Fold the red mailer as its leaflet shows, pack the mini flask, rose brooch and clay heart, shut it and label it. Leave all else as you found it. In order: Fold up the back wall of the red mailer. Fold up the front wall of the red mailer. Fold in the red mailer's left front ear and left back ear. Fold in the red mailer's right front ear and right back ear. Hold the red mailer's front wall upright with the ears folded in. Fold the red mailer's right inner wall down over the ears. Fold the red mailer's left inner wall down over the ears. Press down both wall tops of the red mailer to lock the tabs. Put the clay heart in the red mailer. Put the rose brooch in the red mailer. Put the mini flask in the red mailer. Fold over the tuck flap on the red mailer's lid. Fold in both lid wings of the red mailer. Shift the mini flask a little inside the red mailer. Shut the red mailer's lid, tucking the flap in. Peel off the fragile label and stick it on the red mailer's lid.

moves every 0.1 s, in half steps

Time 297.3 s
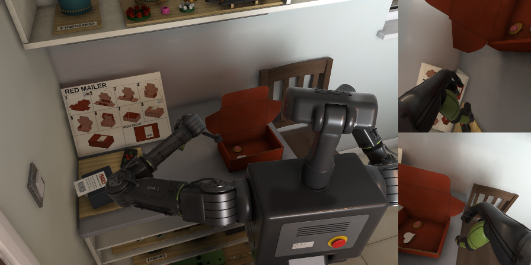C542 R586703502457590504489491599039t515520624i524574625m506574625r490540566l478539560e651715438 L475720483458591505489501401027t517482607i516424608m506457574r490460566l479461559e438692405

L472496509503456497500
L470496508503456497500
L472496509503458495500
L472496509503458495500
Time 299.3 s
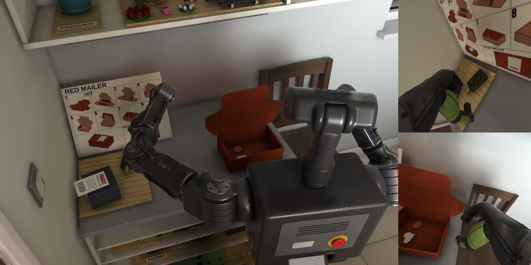C542 R586703502457590504489491599039t515520624i524574625m506574625r490540566l478539560e651715438 L435722491502596474600496495027t517482607i516424608m506457574r490460566l479461559e449679426

L419528494
L429526492
L442520493
L467510496
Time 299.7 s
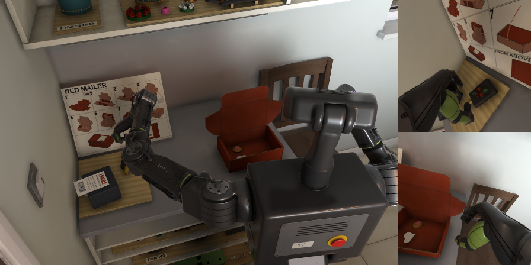C542 R586703502457590504489491599039t515520624i524574625m506574625r490540566l478539560e651715438 L418728490503597474600496497027t517482607i516424608m506457574r490460566l479461559e448680424

hold
hold
hold
L502498496
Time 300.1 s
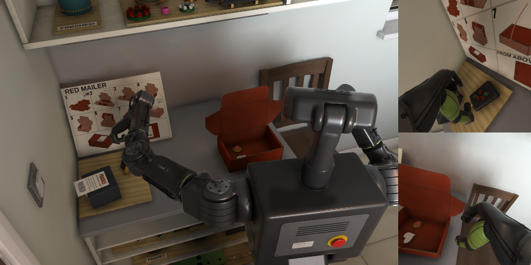C542 R586703502457590504489491599039t515520624i524574625m506574625r490540566l478539560e651715438 L417729490503597475600497497027t517482607i516424608m506457574r490460566l479461559e448680424

Lt500501504i500497506m500500505
Lt502509512i501488514m499498521
Lt502519516i503477516m498477542
Lt497525512i505475509m500445544
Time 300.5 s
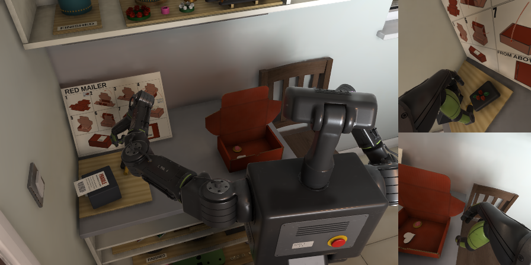C542 R586703502457590504489491599039t515520624i524574625m506574625r490540566l478539560e651715438 L417729490503597475600497497043t518491618i517411622m505454596r490460566l479461559e447681424

Lt498520505i505487504m501446529
Li505497501m502462510
Lt500505499i503498500m501482500
hold
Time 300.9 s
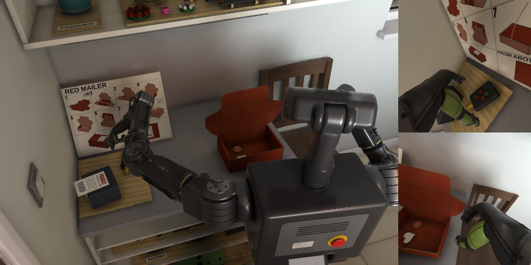C542 R586703502457590504489491599039t515520624i524574625m506574625r490540566l478539560e651715438 L417729490503597474600497497096t516510623i522397625m506400626r490460566l479461559e447681424

Lt499502500
Lm500498500
hold
hold
L503512497t500492501i500504501m500505500
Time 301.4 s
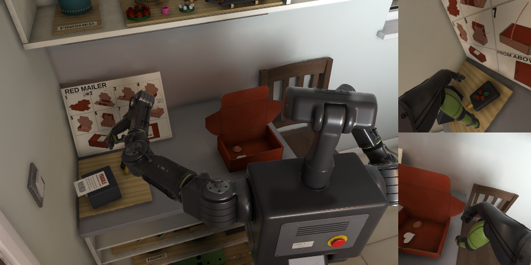C542 R586703502457590504489491599039t515520624i524574625m506574625r490540566l478539560e651715438 L417729490503597475600497497096t515512623i523394624m506393625r490460566l479461559e447681424

L504526495t500490501i500511501m500512500
L503534495498498499500t500491501i500506501
L503532495i501505500m500505500
L504532495499500502500t500495501i500501500m500501500
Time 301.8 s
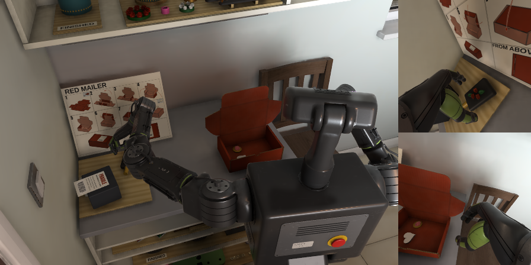C542 R586703502457590504489491599039t515520624i524574625m506574625r490540566l478539560e651715438 L418736489503596474600496498084t515502624i523402626m506404625r490460566l479461559e448684424

L502530496t500499500i500503500m500501500
L502530496m500501500
L502528496
L503528499
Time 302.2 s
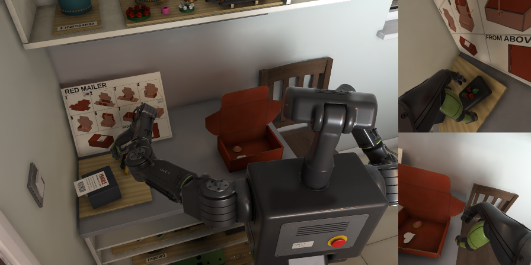C542 R586703502457590504489491599039t515520624i524574625m506574625r490540566l478539560e651715438 L418744489502596473600497498081t515501624i523405626m506405625r490460566l479461559e449687424

L503526499
L501514498
L501502498
hold
hold
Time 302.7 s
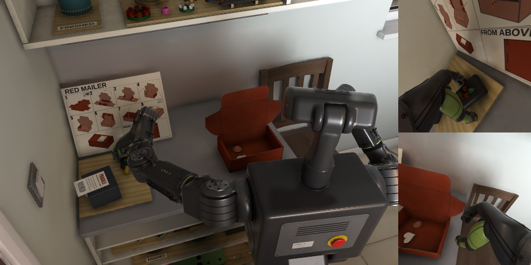C542 R586703502457590504489491599039t515520624i524574625m506574625r490540566l478539560e651715438 L418747489502596473600497498081t515501624i523405626m506405625r490460566l479461559e450689425

Lt500487500i500511500m500512500
hold
Lt500488500i500510500m500512500
Lt500489500i500511500m500511500
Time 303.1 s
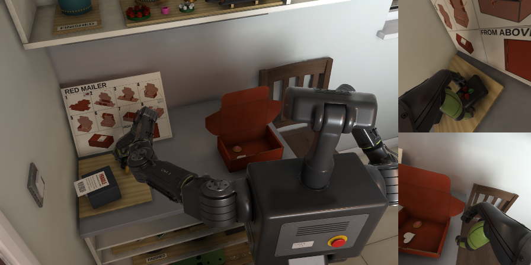C542 R586703502457590504489491599039t515520624i524574625m506574625r490540566l478539560e651715438 L418747489502596473600497498057t515488624i523416626m506417625r490460566l479461559e450689425

Lt500498500i500500499m500501500
Lt500490499i500502500m500503499r500499498l500499498
Lt501478497i499506500m500507498r500500497l501500497
Lt502474495i499511499m500512497l501500497
Li499512499r500500497l501499497
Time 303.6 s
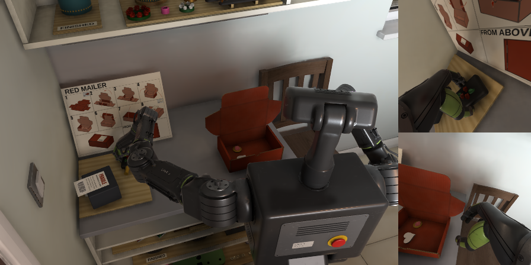C542 R586703502457590504489491599039t515520624i524574625m506574625r490540566l478539560e651715438 L418747489502596473600497498052t516485624i523417626m506418625r490460563l479461557e450689425

Lt502473494i499517498m499517496r500500497l500500498
Ll500500498
Lt501473494r500500497l500500498
Ll500499498
hold
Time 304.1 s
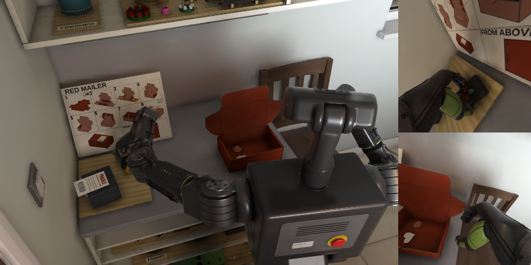C542 R586703502457590504489491599039t515520624i524574625m506574625r490540566l478539560e651715438 L418747489502596473600497498051t515485624i523419626m506419625r491460559l479460553e450689425

Lt501471493m500516496r499499498l500499498
hold
hold
Lr500499499l500499499
hold
hold
Lr500499499
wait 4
L501496498
hold
L501496498
hold
hold
L501490498
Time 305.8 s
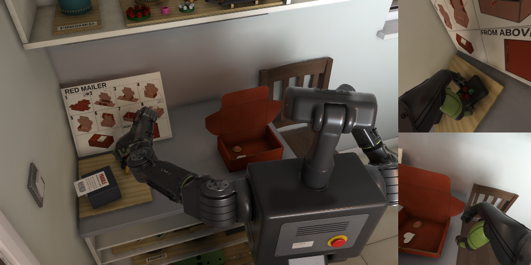C542 R586703502457590504489491599039t515520624i524574625m506574625r490540566l478539560e651715438 L418747489502596473600497498051t515485624i523419626m506419625r490458556l478458551e450689425

L501482498
L501476498
L502472496e494482499
L503456497
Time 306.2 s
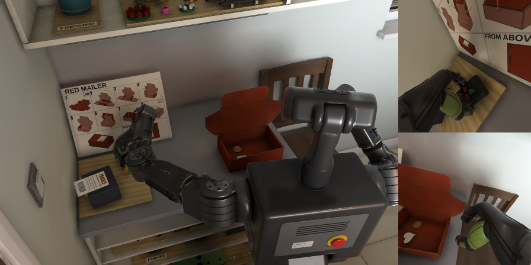C542 R586703502457590504489491599039t515520624i524574625m506574625r490540566l478539560e651715438 L417744489502596474600497498051t515485624i523419626m506419625r490458556l478458551e449687424

L503444499
L503440499
L502442496
L501444498
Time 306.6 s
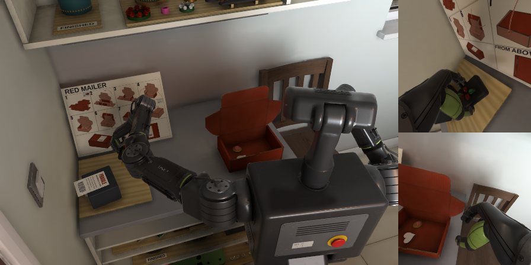C542 R586703502457590504489491599039t515520624i524574625m506574625r490540566l478539560e651715438 L417732489502596474600497498051t515485624i523419626m506419625r490458556l478458551e447682424

L503452499
L503470499
hold
hold
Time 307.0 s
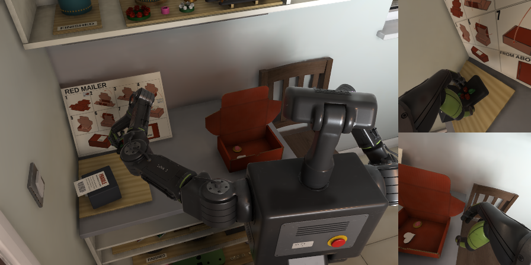C542 R586703502457590504489491599039t515520624i524574625m506574625r490540566l478539560e651715438 L417726489502596473600497498051t515485624i523419626m506419625r490458556l478458551e447679424

hold
hold
L527478499
L553462500
L572454502502504501500
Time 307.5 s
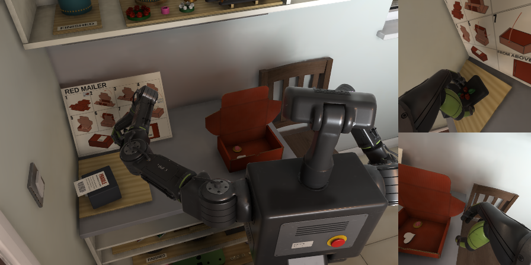C542 R586703502457590504489491599039t515520624i524574625m506574625r490540566l478539560e651715438 L423722489502596473600497498051t515485624i523419626m506419625r490458556l478458551e447679424

L581456500502510501500t503471494r500499500
L587468494503522503500e493496492
L590484486506532507500e484496482
L585494482506538507500e480492476
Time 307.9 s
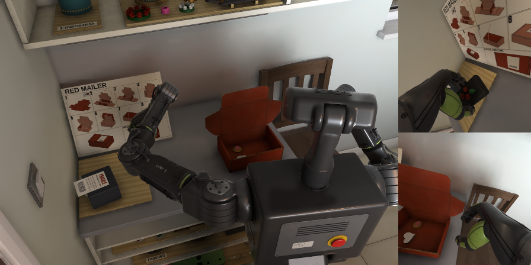C542 R586704502457590504489491599039t515520624i524574625m506574625r490540566l478539560e651715438 L441717488495597477598501482051t516486625i523419626m506419625r490457556l478458551e445678422

L584498481506542507500e483492479
L582502480505542509500e488500483
L582502480505542509500e493504490
L582502480506544507500
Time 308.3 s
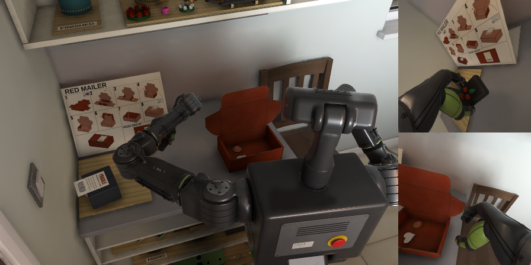C542 R586703502457590504489491599039t515520624i524574625m506574625r490540566l478539560e651715438 L458717485482597485587508452051t516486625i523419626m506419625r490457556l478458551e442677419

L579502481506542507500t501471493i499515498m500515497
L579502481506542507500
L579502481506542507500
L580502480505542509500
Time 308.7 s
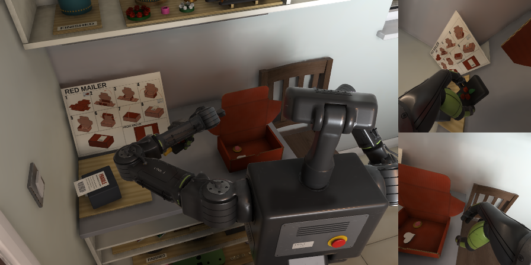C542 R586703502457590504489491599039t515520624i524574625m506574625r490540566l478539560e651715438 L475718481473596497566516427051t516486624i523419626m507419626r490457556l478458551e443679419

L582502480507542510500e509504513
L583502483507542508500e517498521
L587502487506540507500
L591504498504532506500
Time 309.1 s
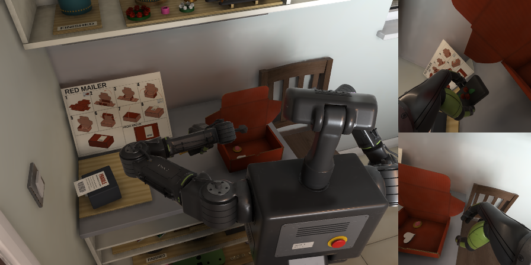C542 R586704502457590504489491599039t515520624i524574625m506574625r490540566l478539560e651715438 L493720478468594511539523411051t516486624i524419626m507419626r490457556l478458551e447680423

L592504510503524503500
L589506521502514501500
L583504530e569506556
L577504533
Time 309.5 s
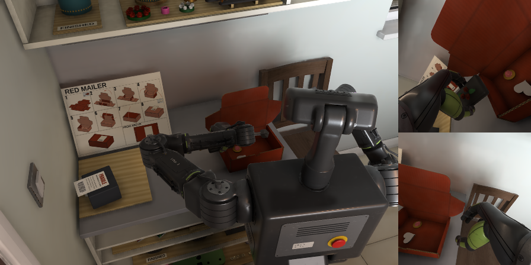C542 R587703502457590504489491599039t515520624i524574625m506574625r490540566l478539560e651715438 L513721483468593516527525407051t516486624i524419626m507419626r490457556l478458551e460683435

L576502535500500500500
L577504533
L577504533
L577504533e576500531
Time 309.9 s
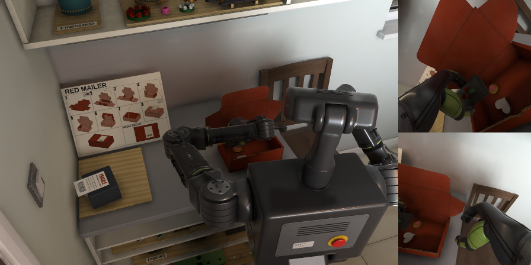C542 R587704502457590504489491599039t515520624i524574625m506574625r490540566l478539560e651715438 L531723491467593515527525407051t516486624i524419626m507419626r490457556l478458551e478685444

L576502535e578494527
L576502535
L573506533
L562520528496502498500
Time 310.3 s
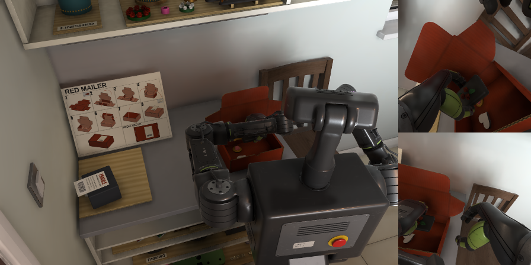C542 R587703502457590504490491599039t515520624i524574625m506574625r490540566l478539560e651715438 L548725499467593515527525407051t516486624i524419626m507419626r490457556l478458551e495685449

L547536522493502497500
L524548511491500496500
L505554504489500495500t500471493
L497554501487500494500e504518495
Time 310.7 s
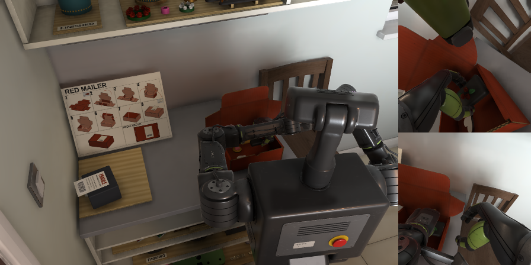C542 R587704502457590504489491599039t515520624i524574625m506574625r490540566l478539560e651715438 L555735502470595508527517405051t516486624i524419626m507419626r490457556l478458551e503690449

L498550499487500494500
L498540499491500496500
L498530499493500497500
L498522499493500497500
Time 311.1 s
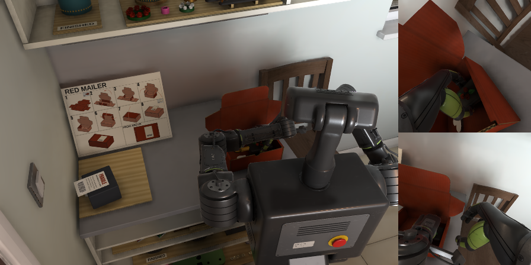C542 R587703502457590504489491599039t515520624i524574625m506574625r490540566l478539560e651715438 L555746502473596500528508404051t515486624i524419626m507419626r490457556l478458551e504693448

L496520498493500497500
hold
L499500497
hold
hold
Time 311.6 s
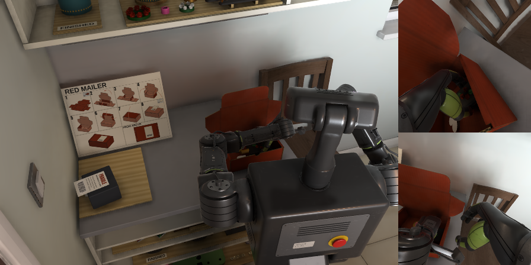C542 R587703502457590504489491599039t515520624i524574625m506574625r490540566l478539560e651715438 L555748502474596497528504404051t514486624i524419626m507419626r490457556l478458551e504695447

L496500498t502478496i499511498m499512497
Lt501493499i500504499m500504499
Lt500501500i500499500m500499500
Lt500503500i500497500m500497500
Lt500505500i500495500m500495500
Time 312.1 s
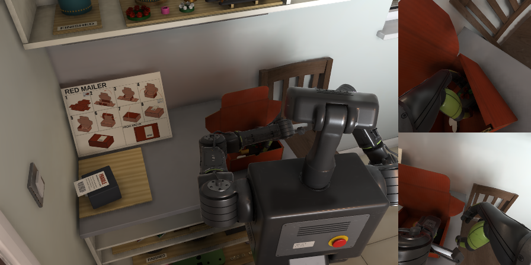C542 R587704502457590504489491599039t515520624i524574625m506574625r490540566l478539560e651715438 L555749502474596497528504404057t514488624i524417625m507417626r490457556l478458551e504695447

L499498497t500508500i500492500m500493500r500502503l500502504
Lt501506500i500496500m500496500r500503504l500501503
Lt501503500i500499500m500499500r500502507l501502506
Lt501500500i500502500
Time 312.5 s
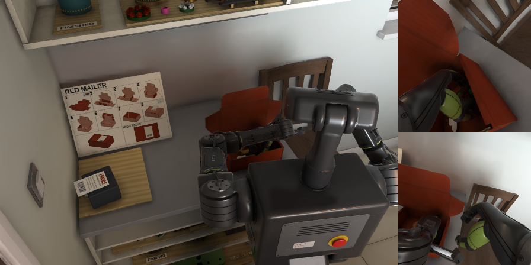C542 R587703502457590504489491599039t515520624i524574625m506574625r490540566l478539560e651715438 L555749502474596497528505404067t515494624i524412625m507412626r490460562l479460556e504695447

Lt500499500r500500504l500500503
Ll500500502
Lr500500502l500500502
Lr500500502
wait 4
L496498498
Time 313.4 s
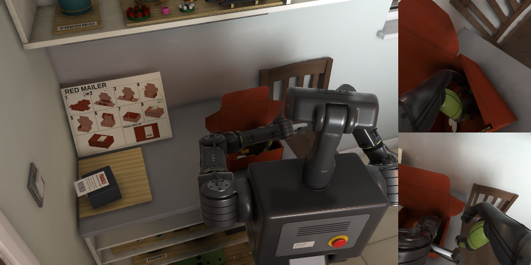C542 R587703502457590504489491599039t515520624i524574625m506574625r490540566l478539560e651715438 L555749502474596497528505404066t515494624i524413625m507412626r490460566l479461559e504695447

hold
L496498498
hold
hold
L499480497504500502500
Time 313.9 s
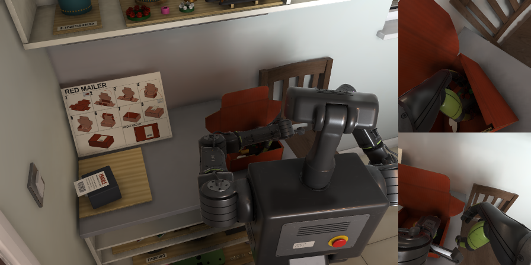C542 R587703502457590504489491599039t515520624i524574625m506574625r490540566l478539560e651715438 L554748502474596497528505404066t515494624i524413625m507412626r490460566l479461559e504695447

L499460497509500504500
L499442497514500504500
L498432495515500505500
L497422492517502506500e489460510
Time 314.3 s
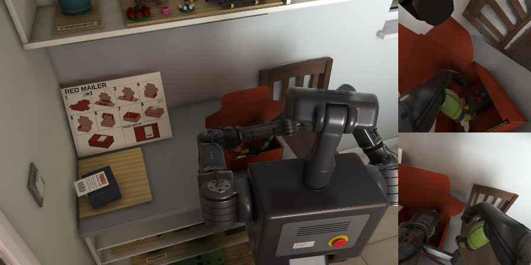C542 R587703502457590504489491599039t515520624i524574625m506574625r490540566l478539560e651715438 L554737502471595506528514405066t515494624i524413625m507412626r490460566l479461559e503691448

L490418489518504504500
L465426475512512499500
L439442461505520494500
L421456452500526491500
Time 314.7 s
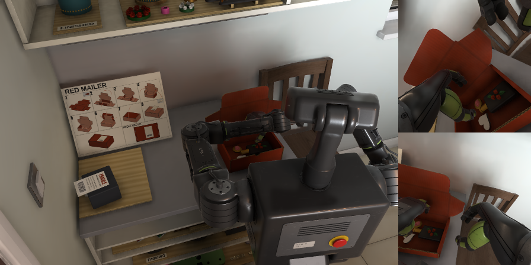C542 R587703502457590504489491599039t515520624i524574625m506574625r490540566l478539560e651715438 L545721497474595518517523404066t515494624i524413625m507412626r490460566l479461559e490684448

L412464448498530490500e370482458
L411468446496530489500
L412470446494532489500
L414478452496534489500
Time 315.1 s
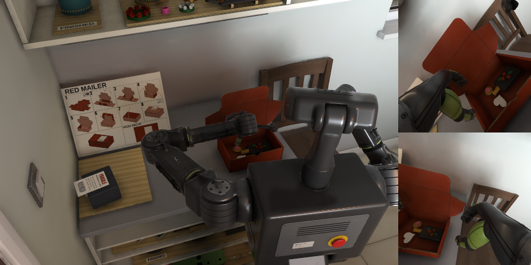C542 R587703502457590504489491599039t515520624i524574625m506574625r490540566l478539560e651715438 L526714486487597521495520402066t515494624i524413625m507412626r490460566l479461559e460681436

L416488457499538488500
L430510470504540486500
L445530486511542485500e421502380
L454542494513544486500
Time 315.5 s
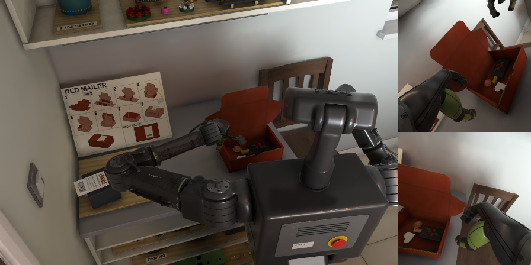C542 R586703502457590504489491599039t515520624i524574625m506574625r490540566l478539560e651715438 L513718481504596527467527409066t515494624i524413625m507412626r490460566l479461559e438680410

L459546499513544486500
L462550500514544484500
L464548501514540484500
L473532501511528490500
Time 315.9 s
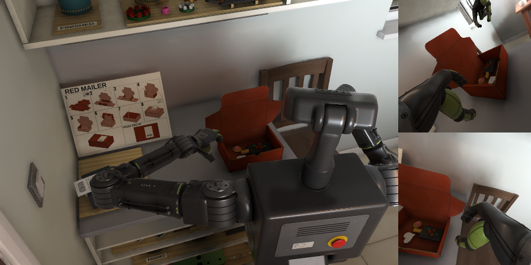C542 R586703502457590504489491599039t515520624i524574625m506574625r490540566l478539560e651715438 L505729481523592532446539426066t515494624i524413625m507412626r490460566l479461559e431679394

L486514502507516494500e496478498
L494512499504512495500
L495510497503512497500
L491510500503510497500
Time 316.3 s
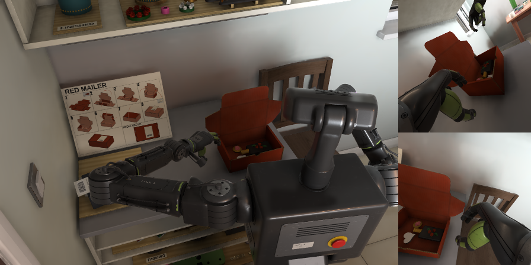C542 R586703502457590504489491599039t515520624i524574625m506574625r490540566l478539560e651715438 L503731481529590532440543433066t515494624i524413625m507412626r490460566l479461559e430675394

L488512501503508497500
L489512499503510497500e500524491
L494504499503508497500e502518496
hold
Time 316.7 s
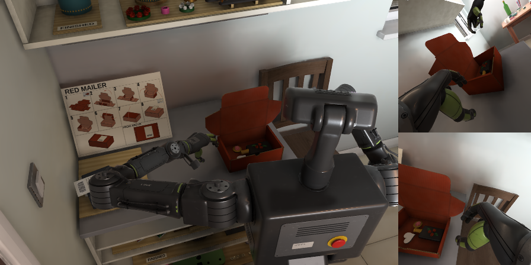C542 R586703502457590504489491599039t515520624i524574625m506574625r490540566l478539560e651715438 L501734482533589533438546437066t515494624i524413625m507412626r490460566l479461559e430678392

hold
hold
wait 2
L503498497
L506498496
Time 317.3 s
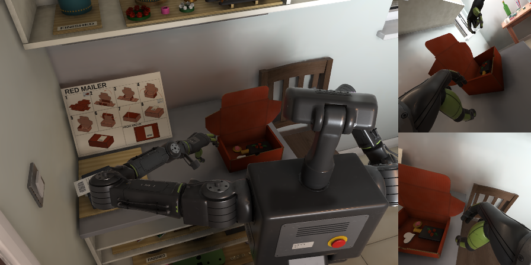C542 R586703502457590504489491599039t515520624i524574625m506574625r490540566l478539560e651715438 L501734482533589533438546437066t515494624i524413625m507412626r490460566l479461559e430678392

hold
hold
hold
Lt501499500i500499500
Lt522487501i501489499m500494501r500500502l500500501
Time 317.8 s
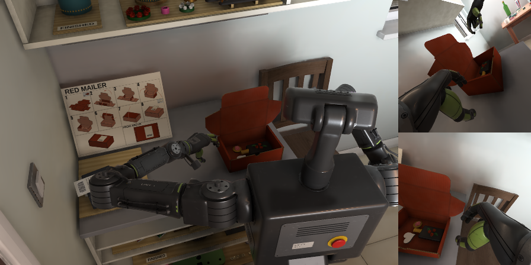C542 R586703502457590504489491599039t515520624i524574625m506574625r490540566l478539560e651715438 L502733482533589533438546437066t516493624i524412626m507412626r490460566l479461559e430678393

Lt548463491i501474494m499476500r499498524l501502508
Lt554439474i502456481m499455491r495464552l495488534
Lt531426457i502459476m498449482r493411540l485449542
Lt496434457i502471479m498463481r494404511l479423522
